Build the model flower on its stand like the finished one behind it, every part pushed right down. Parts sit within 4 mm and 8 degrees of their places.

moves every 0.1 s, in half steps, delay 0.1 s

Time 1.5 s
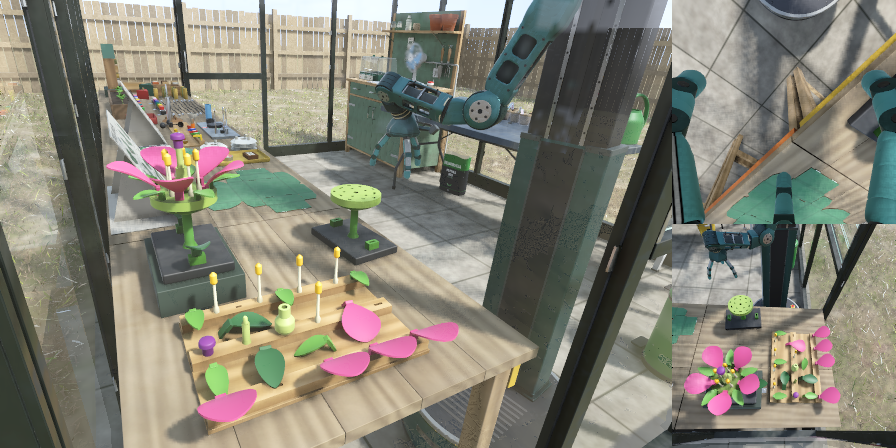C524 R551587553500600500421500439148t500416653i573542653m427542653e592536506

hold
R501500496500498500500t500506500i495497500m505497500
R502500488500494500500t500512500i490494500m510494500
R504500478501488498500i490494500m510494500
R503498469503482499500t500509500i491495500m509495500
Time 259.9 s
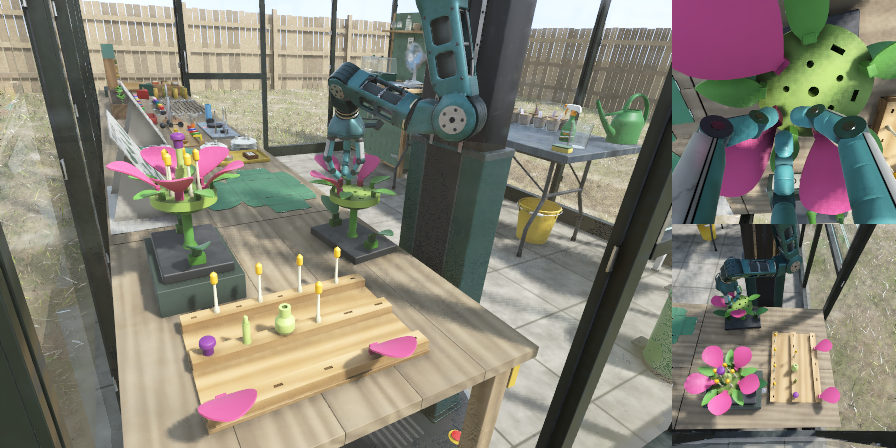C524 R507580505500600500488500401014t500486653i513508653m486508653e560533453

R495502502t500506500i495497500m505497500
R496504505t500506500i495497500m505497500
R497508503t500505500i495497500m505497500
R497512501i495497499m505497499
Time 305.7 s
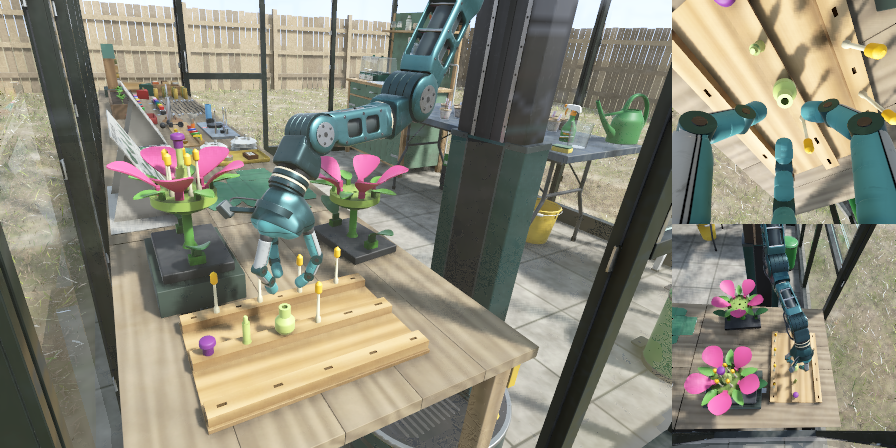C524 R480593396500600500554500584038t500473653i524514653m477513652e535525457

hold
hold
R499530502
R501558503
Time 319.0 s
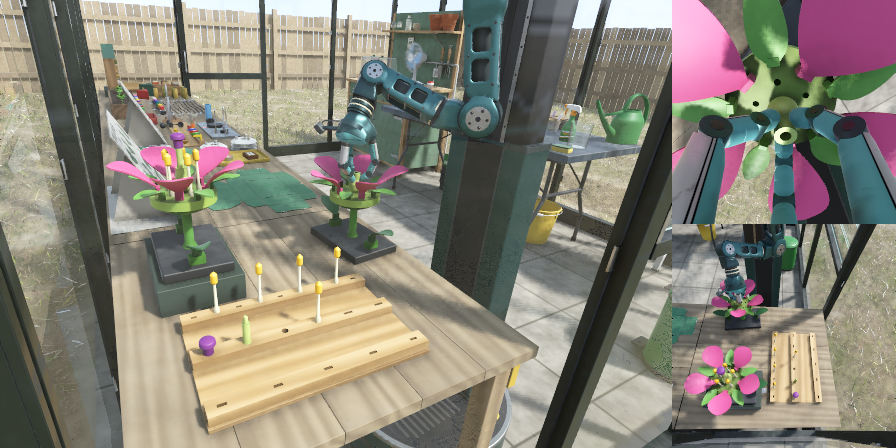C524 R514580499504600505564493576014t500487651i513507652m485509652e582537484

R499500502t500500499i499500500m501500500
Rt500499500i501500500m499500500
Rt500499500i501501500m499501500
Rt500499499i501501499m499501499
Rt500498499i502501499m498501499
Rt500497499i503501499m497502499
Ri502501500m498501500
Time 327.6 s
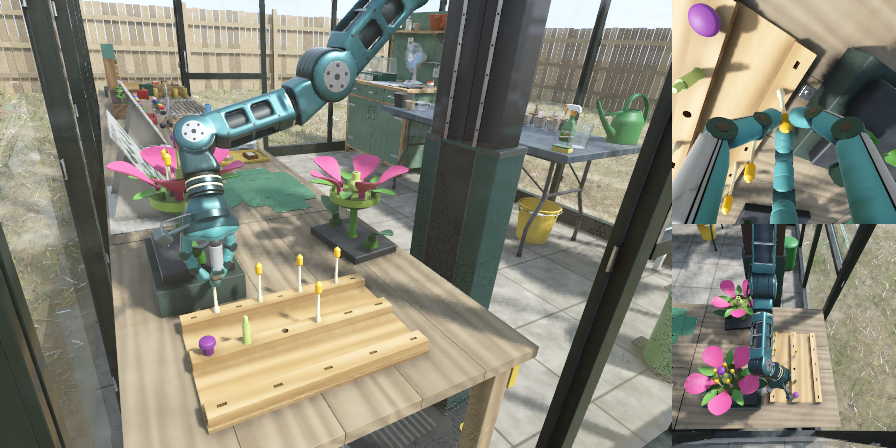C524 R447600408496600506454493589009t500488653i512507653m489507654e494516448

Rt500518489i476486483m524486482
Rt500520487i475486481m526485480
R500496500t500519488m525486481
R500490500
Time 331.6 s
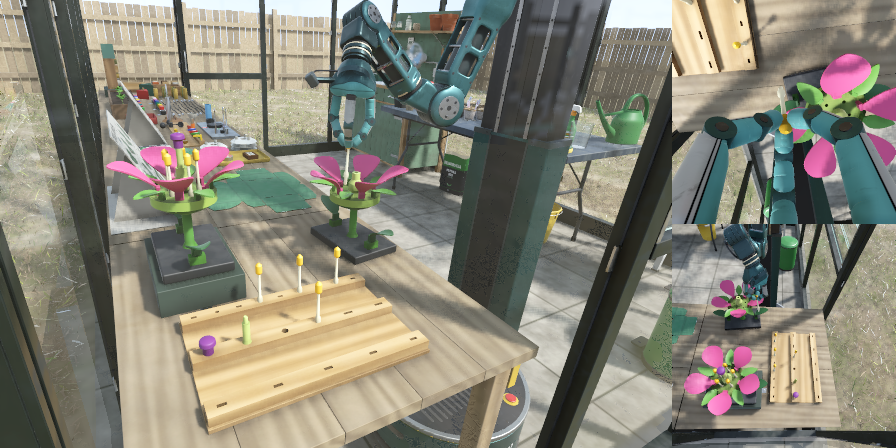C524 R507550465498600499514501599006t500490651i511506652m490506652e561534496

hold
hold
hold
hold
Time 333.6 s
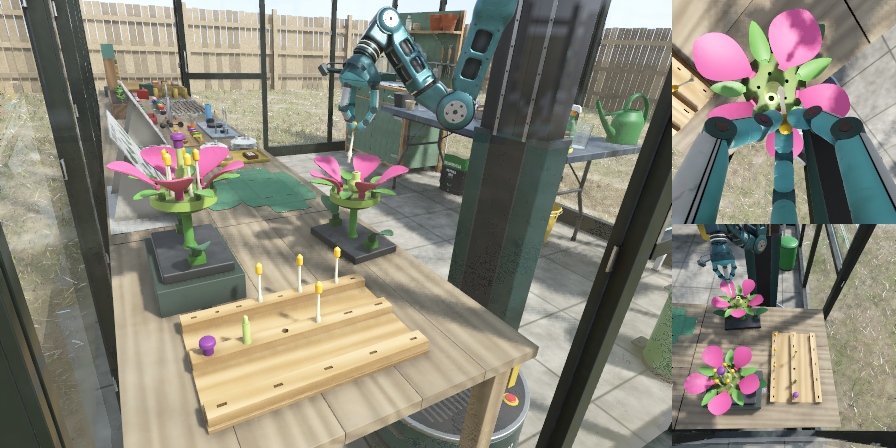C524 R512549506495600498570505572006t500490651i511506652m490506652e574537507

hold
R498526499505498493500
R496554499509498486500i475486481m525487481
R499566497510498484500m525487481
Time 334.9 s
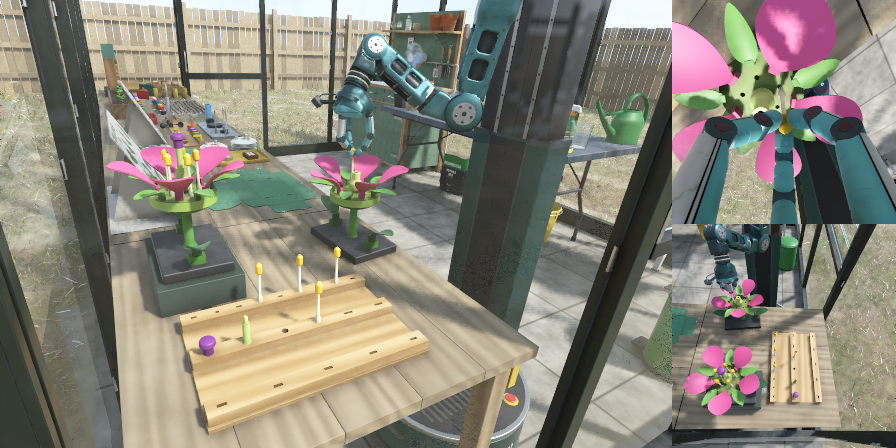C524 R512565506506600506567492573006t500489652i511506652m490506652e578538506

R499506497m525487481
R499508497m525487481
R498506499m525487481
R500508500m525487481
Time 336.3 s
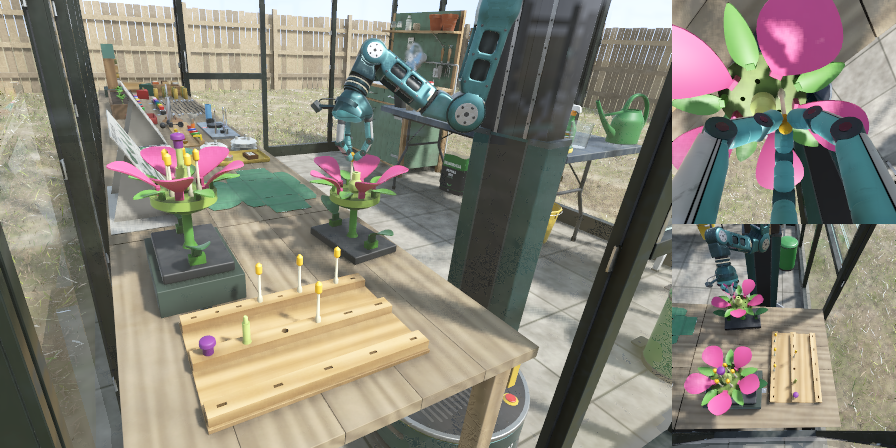C524 R512568506505600506567492573006t500490651i511506651m490506652e579538505

R500518500m529485477
R500520500m529485477
R502520501i471483476m529485477
R502520501i471483477m529485478
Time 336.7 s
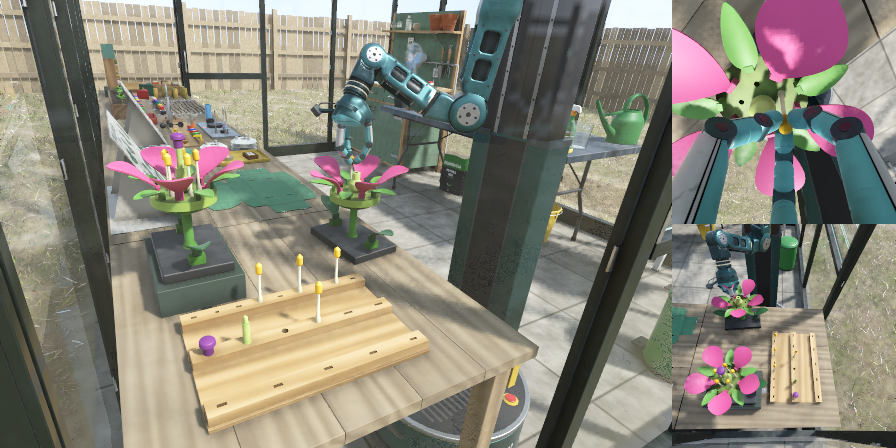C524 R512570506505600506568492573006t500490651i511506651m490506652e580538505

R502520501m529485478
Rt500522486i472484478m528484477
R501508498
R501500498
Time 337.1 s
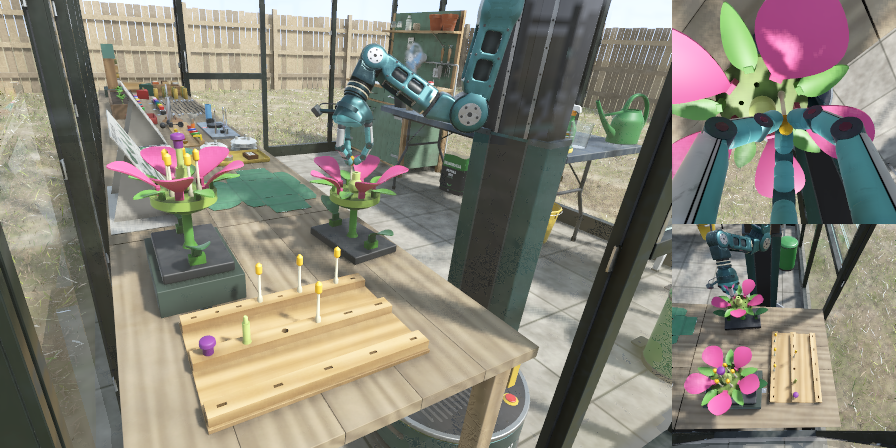C524 R512571506504600506568493573006t500490651i511506651m490506651e580538505

R500498500
hold
hold
Rt500517490i478487484m522487484
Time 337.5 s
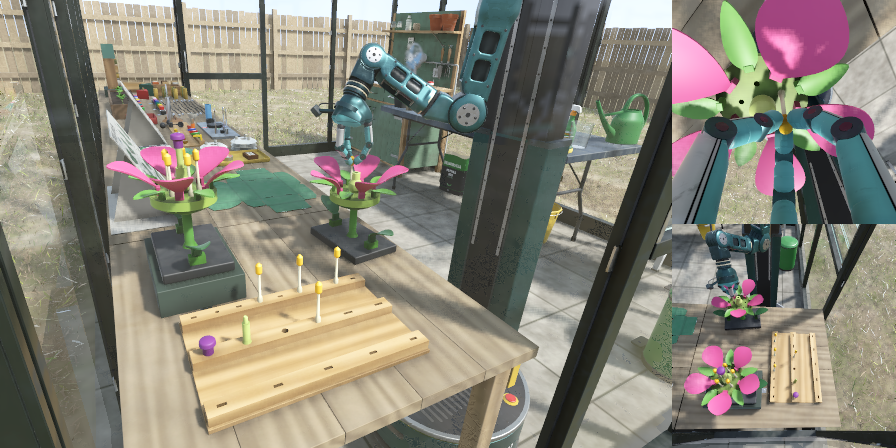C524 R512571506506600506567492573006t500490651i511506651m490506651e580538505

Rt500506497i492495496m508495496
R498500499t500499500i501500500m499500500
Rt500499500
Rt500498500i501501500m499501500
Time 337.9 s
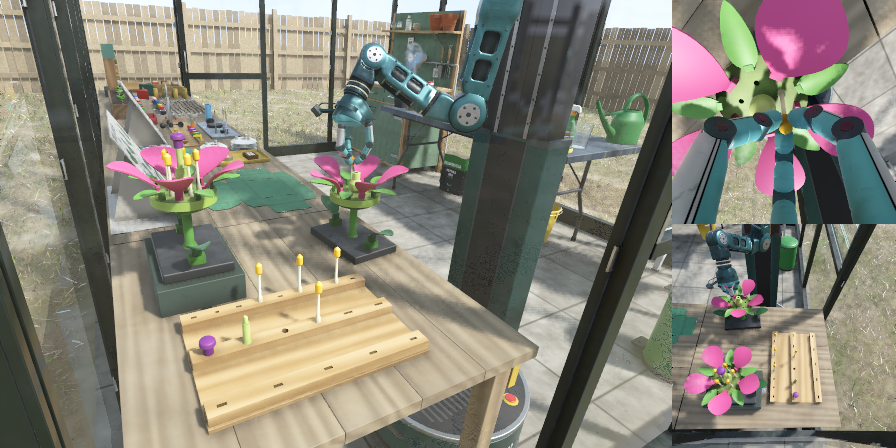C524 R512570506506600506568492573008t500489652i512507652m489506652e580538505

Rt500498499i501501499m499501499
Rt500494500i505503500m495503500
Rt500492500i507504500m492505500
Rt500493501m493504501
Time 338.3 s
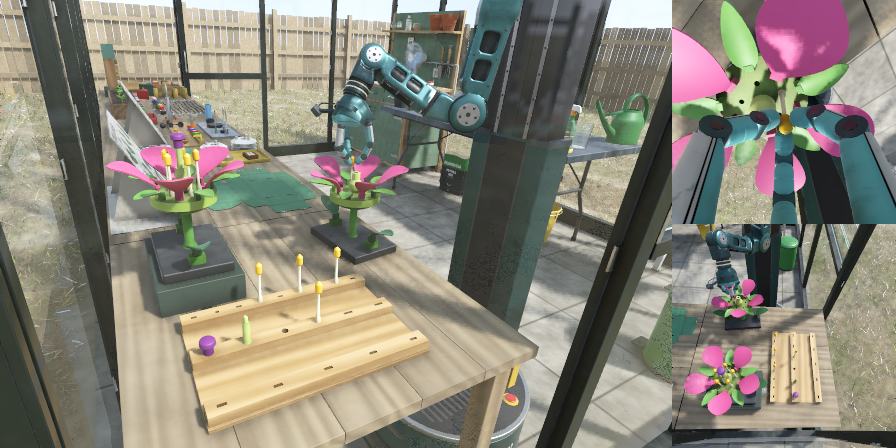C524 R512571506506600506568492573012t500486651i513508652m488507652e580538505

Ri503502501
Rt500498501
hold
R500498500
R500488500
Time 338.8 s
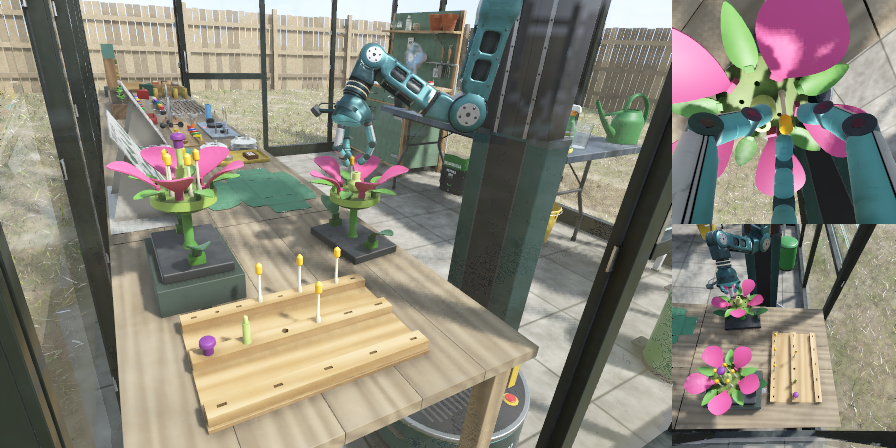C524 R512571506506600506568492573028t500478652i520511653m480511652e580538505

R500474500
R499458497
R496450488
R489462454497498501500
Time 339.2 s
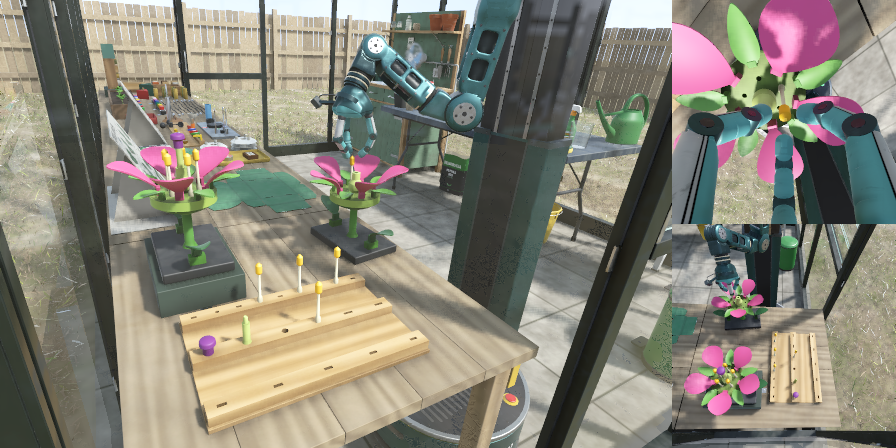C524 R512565506506600506568492573028t500478653i520511653m480511652e578538505

R486482416497494501500
R483500394497492501500
R481512387497492501500
R481522389495492502500
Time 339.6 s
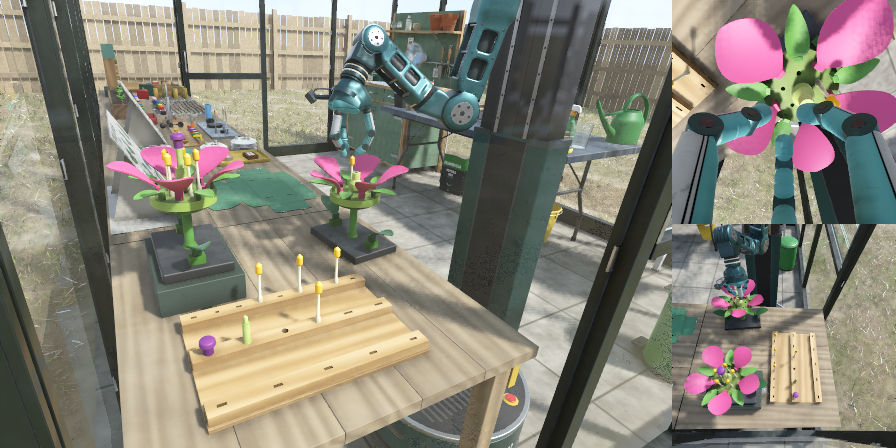C524 R509561488505600505564493576028t500478653i520511653m480511652e574537503

R482530391495492502500
R484540398495492502500
R487552402497492503500
R489564407497494503500
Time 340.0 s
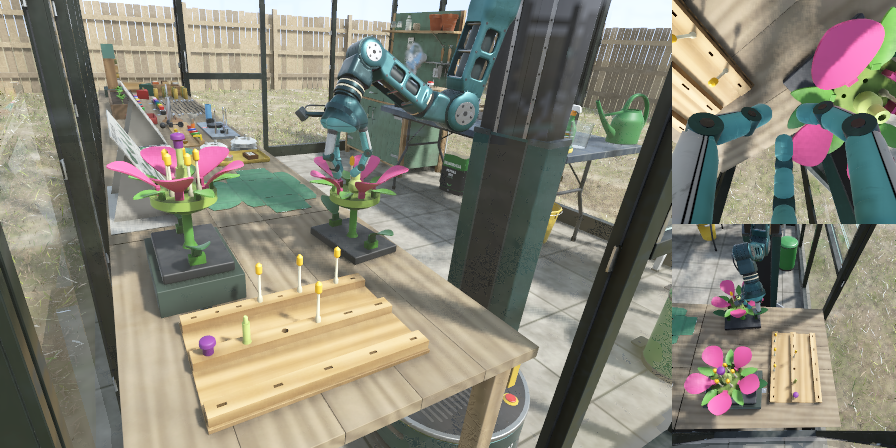C524 R505568465503600503560496580028t500478653i520511653m480511652e571537498

R492570410497494503500
R495572415497492503500
R495568420497492503500
R494558434497494503500
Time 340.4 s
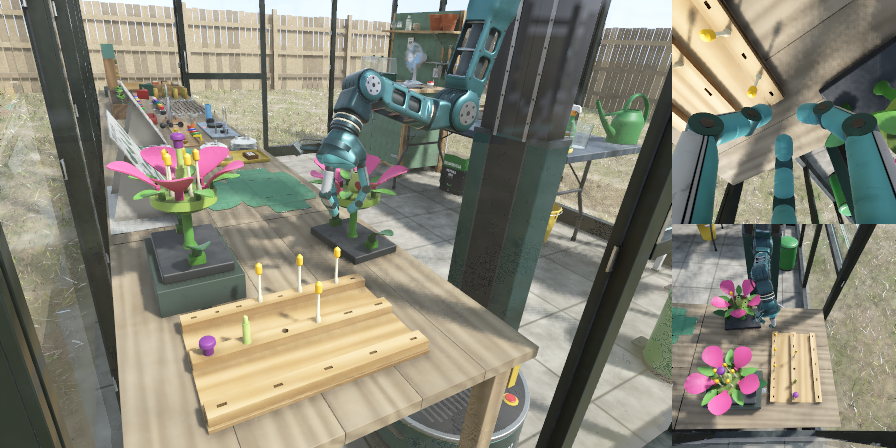C524 R504581448502600502556497583028t500478653i520511653m480511652e569536493

R496546452497496503500
R499526474
hold
R500500500
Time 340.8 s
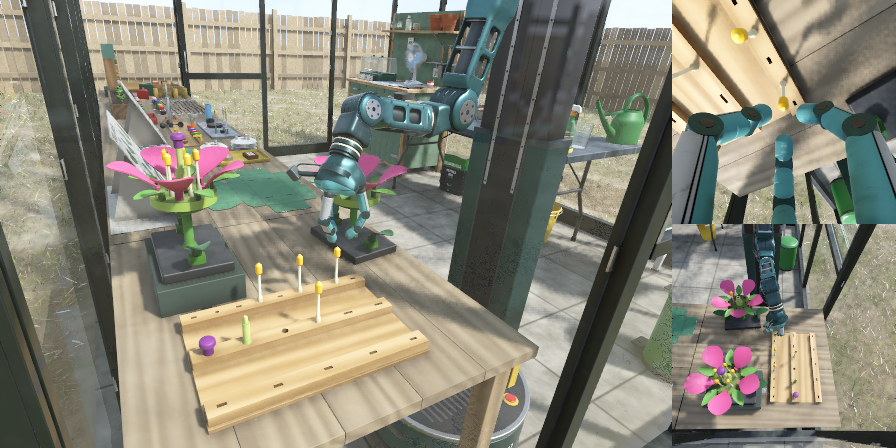C524 R503590437501600501553499585028t500478653i520511653m480511652e567534489

hold
R499504502
R497520501
R498536499
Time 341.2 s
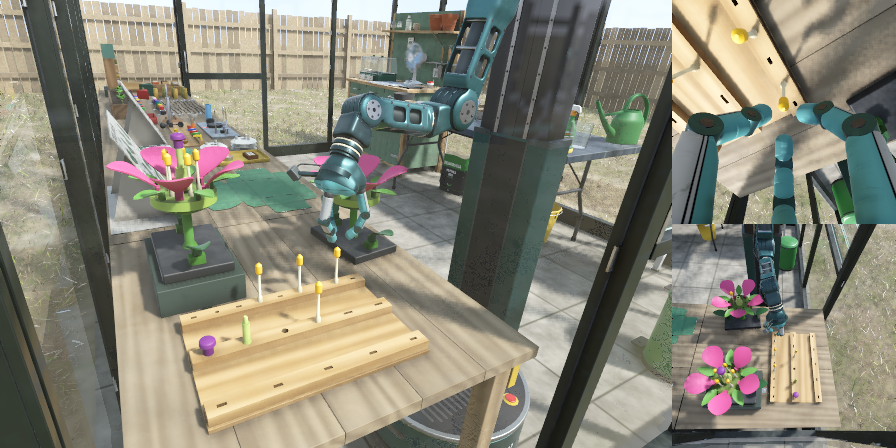C524 R503591437500600500553500585028t500478653i520511653m480511652e567535489

R500540500
R500534500
R500528500
R500520500
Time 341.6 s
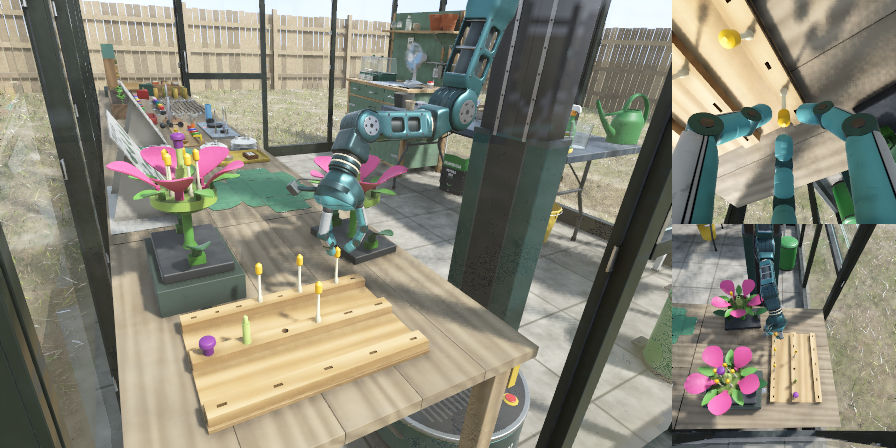C524 R503599437501600501553499584028t500478653i520511653m480511652e567534489

R500510500
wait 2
Rt500503500i497498500m502499500
Rt500505500i495497500m504497500
Rt500505500
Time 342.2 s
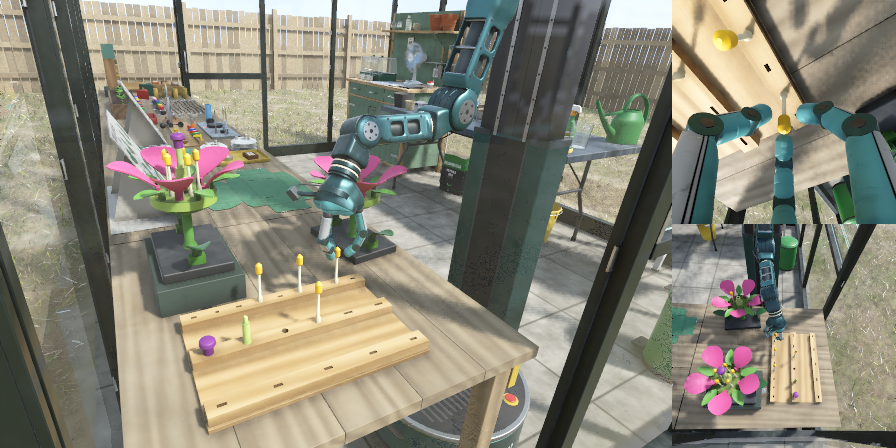C524 R503601437500600500553499585028t500478653i520511653m480511652e566534489

Rt500505500i495497500m505497500
Rt500505500i495497500m505497500
Rt500505500i495497500
Rt500505500i495497500m505497500
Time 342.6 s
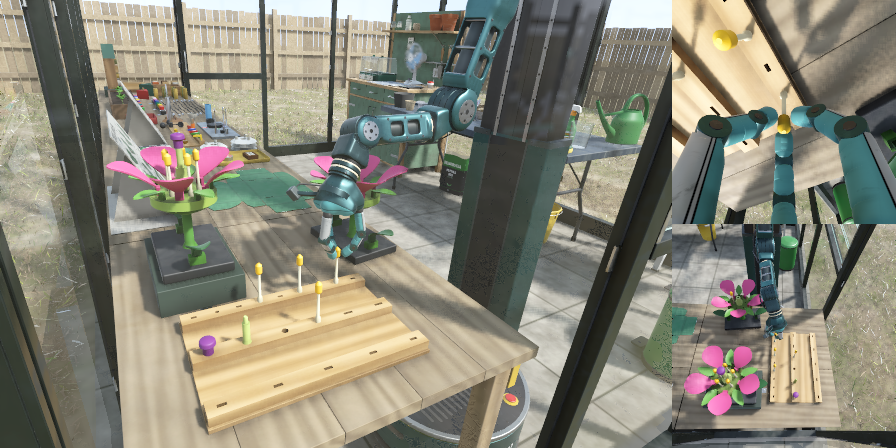C524 R503601437500600500553499585015t500485653i514508653m486508653e566534489

Rt500505500i495497500m505497500
Rt500505497i493496496m507496496
Rt500512493i484491489m516491489
Rt500519487i475486480m525486480
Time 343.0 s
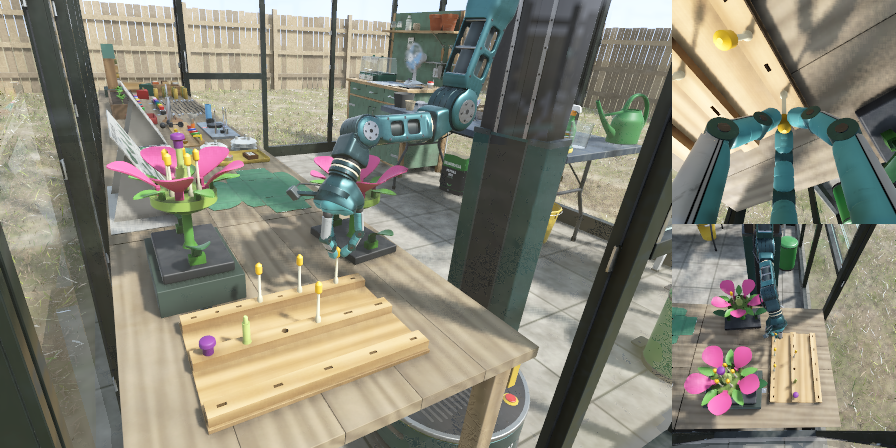C524 R503600437500600500553500585009t500488653i511506654m488507654e566534489

Rt500520487i474485480m526485480
Ri475486481
R500490500
R500476500t500519489
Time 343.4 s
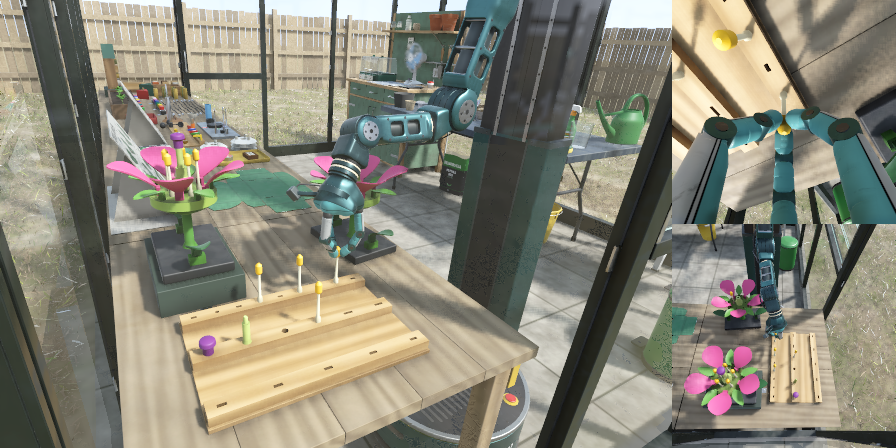C524 R503600437500600501553499585006t500489651i510506652m489506652e566534489

R500462500
R499450502
R500432513498502499500
R499416527
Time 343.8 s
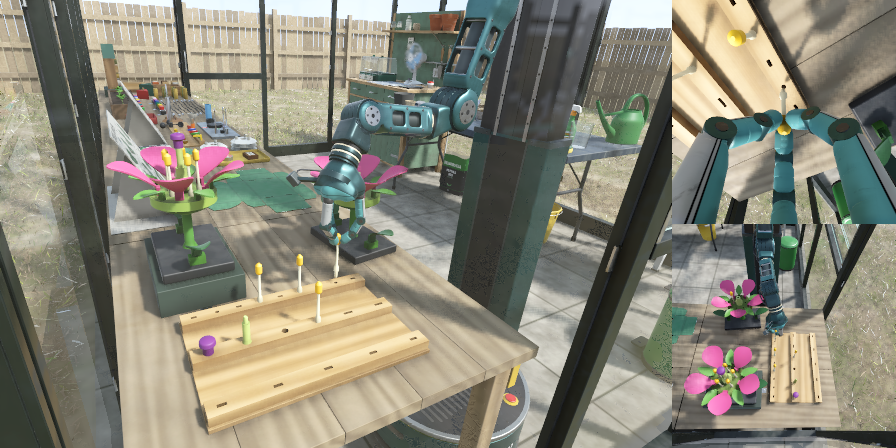C524 R503591438500600500554500584006t500489652i510506652m489506652e567535489

R499412549497502501500
R501416566495502502500
R502420575495502502500
R503420580496504501500
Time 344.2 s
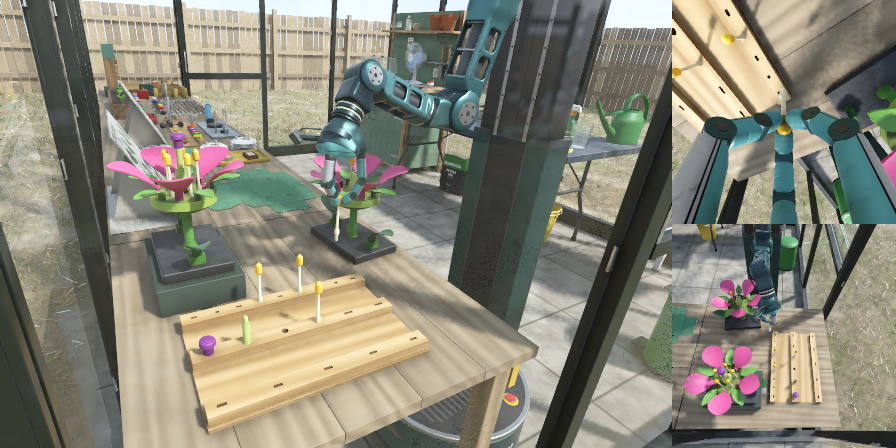C524 R503573448499600497555504583006t500489651i510506652m489506652e569536494

R503420580496504501500
R506422579496504501500
R510422578497506501500
R516424578499508502500
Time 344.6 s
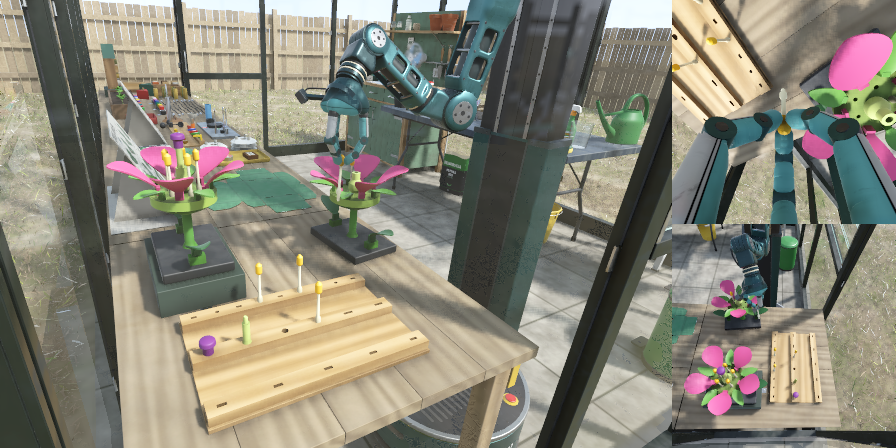C524 R504556465497600493557508581006t500489651i510506652m489506652e569536498

R530436583503510499500
R543452586505510498500
R553480583506512496500
R556506575508514495500
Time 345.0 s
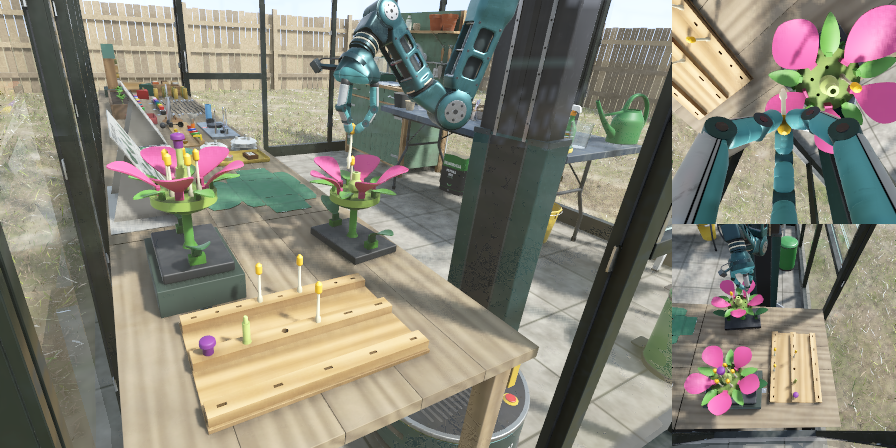C524 R509545480496600494562508578006t500489651i510506652m489506652e569536502

R549520558508510495500
R538522541508506496500
R520516520
hold
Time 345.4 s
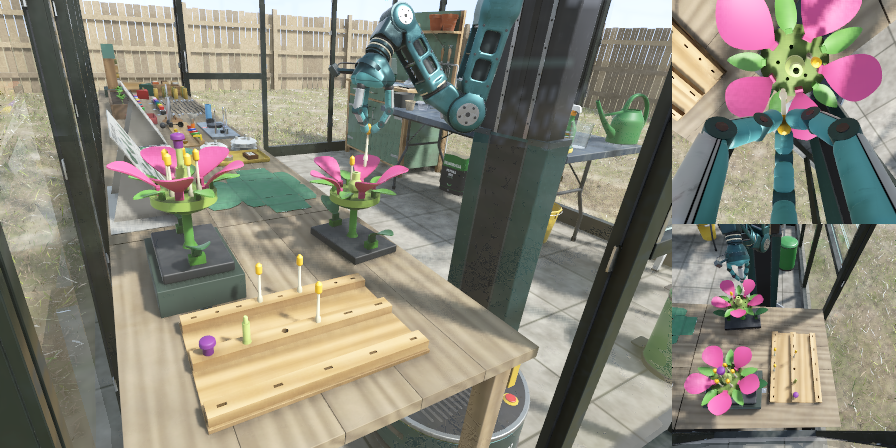C524 R520547493498600499568502573006t500489651i510506652m489506652e578538504

hold
hold
R500528500501500496500
R500556500
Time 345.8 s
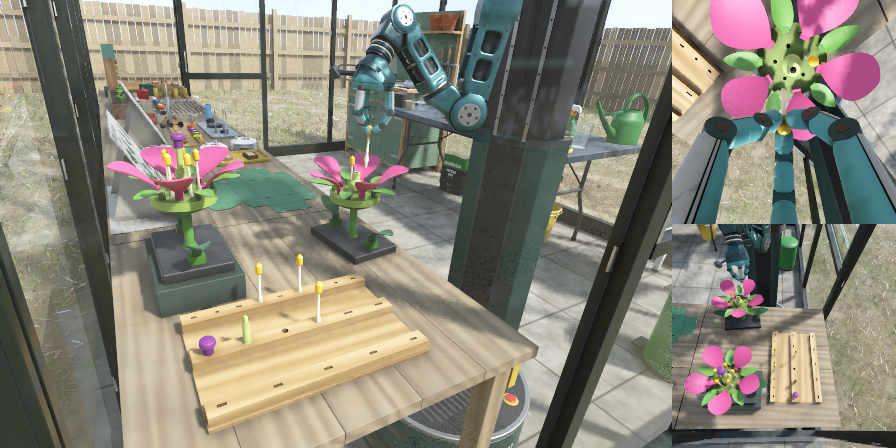C524 R520549494499600500568501573006t500489651i510506652m489506652e579538504

R500566500503500497500
R500560500503498497500
R500548500
R499536502500500500500
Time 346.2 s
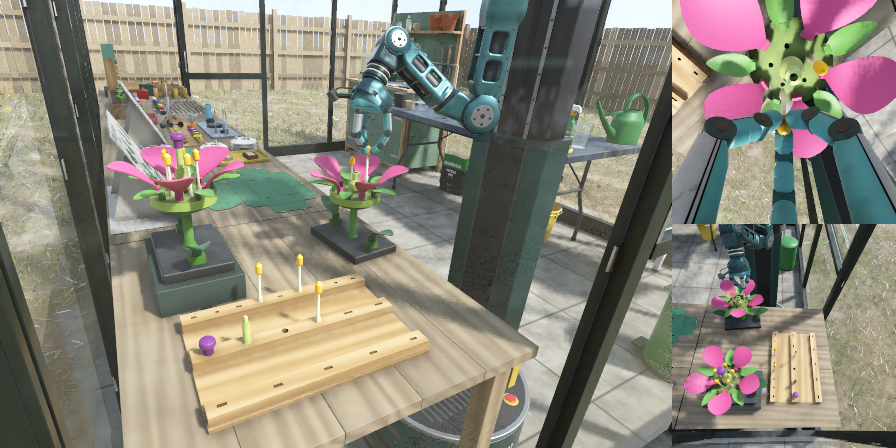C524 R520562494502600502568497574006t500489651i510506652m489506652e587538504

R499520502
hold
hold
hold
R501504498
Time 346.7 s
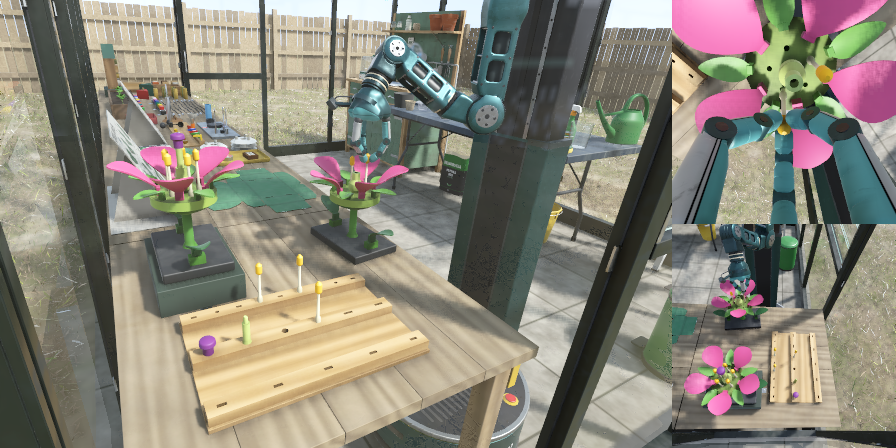C524 R520565495502600501568498574006t500489651i510506652m489506652e589538504

R501510498
R501514498
R500512500
R500508500
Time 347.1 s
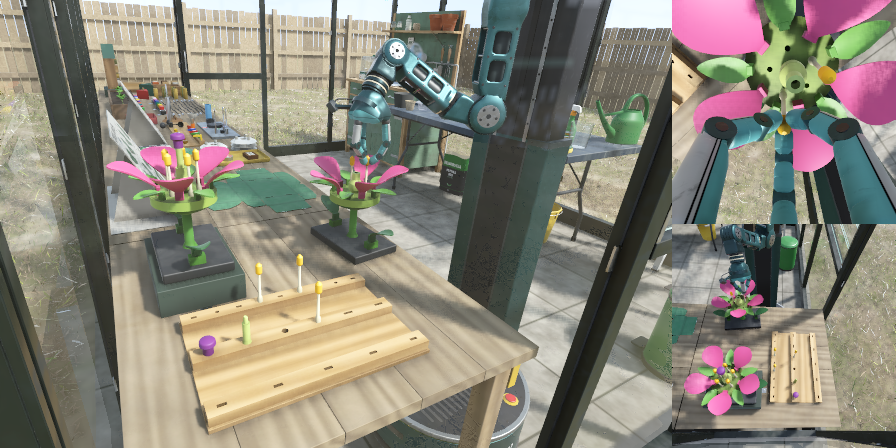C524 R520567494502600501568498573006t500489651i510506652m489506652e591538504

hold
hold
hold
R500508500t500521487i472484477m528483477
R500512500t500522486i471484476m529483476
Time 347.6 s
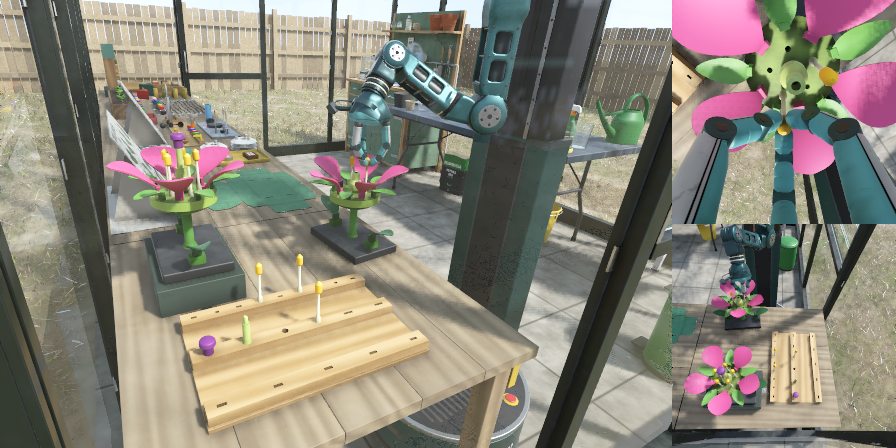C524 R520568494502600501568498574006t500489651i510506652m489506652e591538504

R500516500i471484476
R502518501
R500518500
R500518500
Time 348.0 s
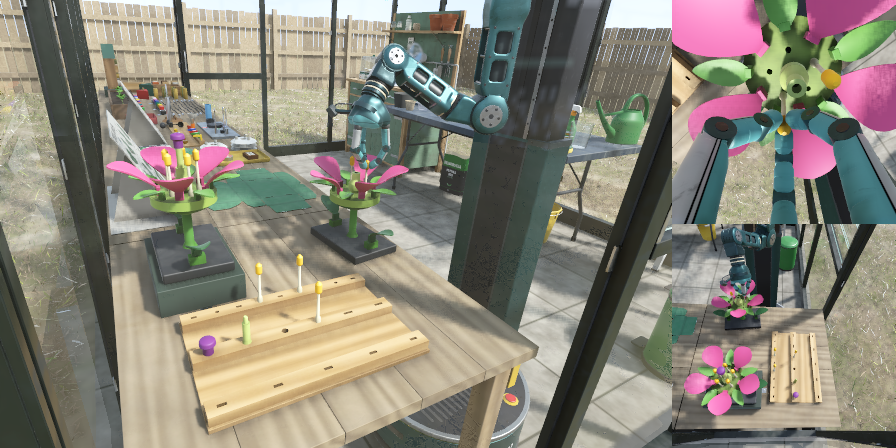C524 R520570494501600501568498574006t500489651i509505652m489506652e592538504

R500518500
R502520501
R502522501
R502518501
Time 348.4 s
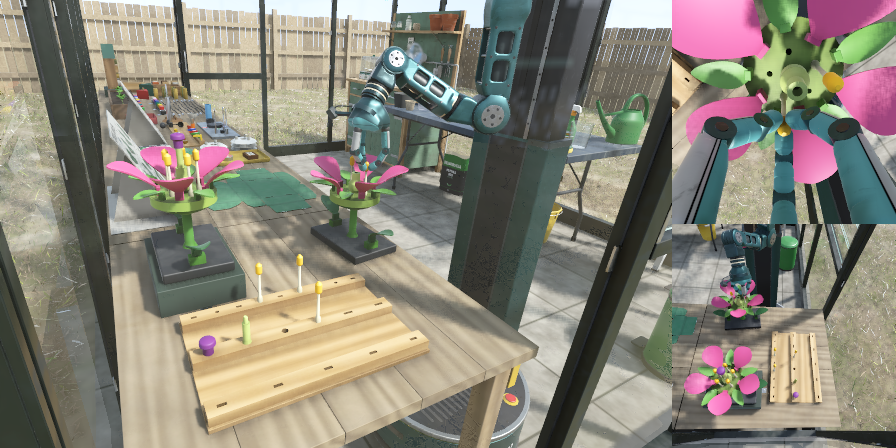C524 R520571494501600501568499574006t500490651i509505651m489506651e592538503

R502508501
R500500500
R500498500
hold
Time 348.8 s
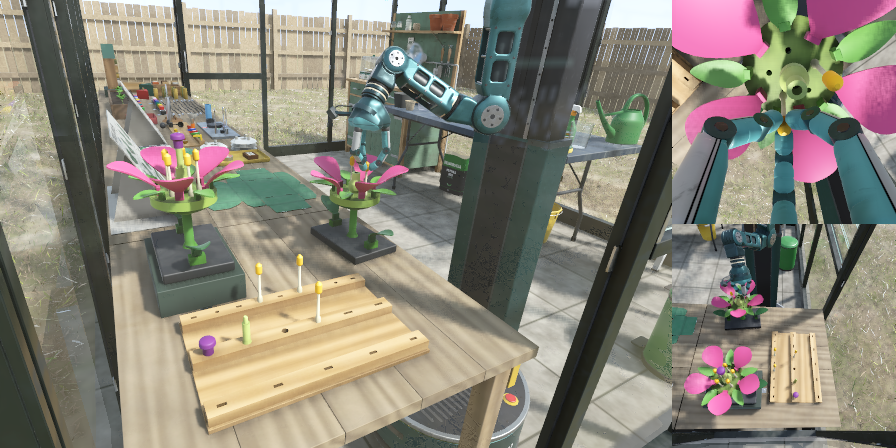C524 R520571494501600501568498574006t500490651i509505651m489506651e592538503

hold
hold
hold
Rt500512493i484491490m516491490
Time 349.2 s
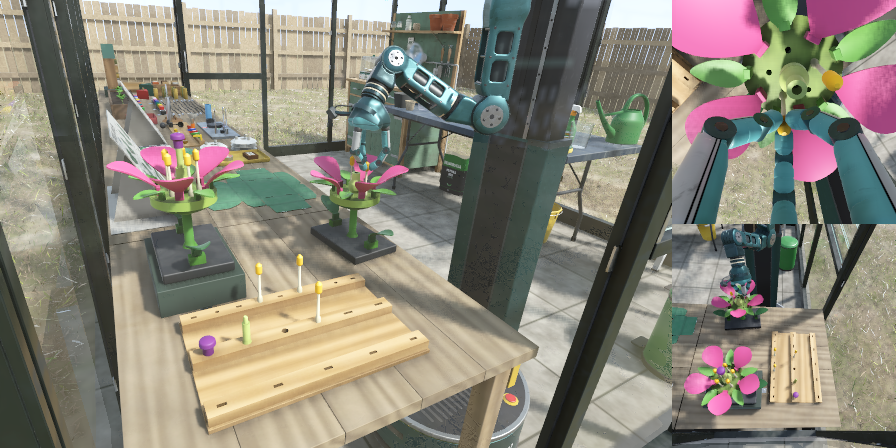C524 R520571494502600501568498573006t500490651i509505651m489506651e592538503

Rt500499500i499500500m501500500
Ri501500500m499500500
Rt500499500i501501500m499501500
Rt500499499i501501499m499501499
R498502499t500498499i502501499m498501499
Rt500492500i508504500m493504500
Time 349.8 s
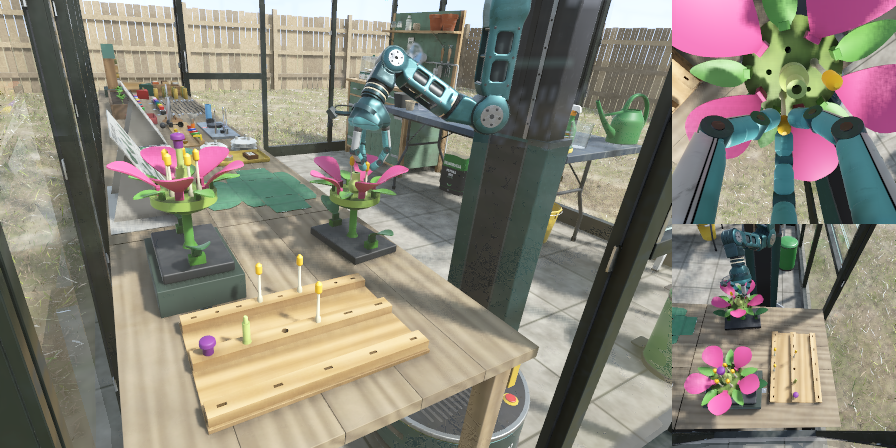C524 R520571494502600501568498573012t500487651i512507652m487508652e592538504

Rt500492501m493504501
Rm495503501
Rt500497501m499501501
hold
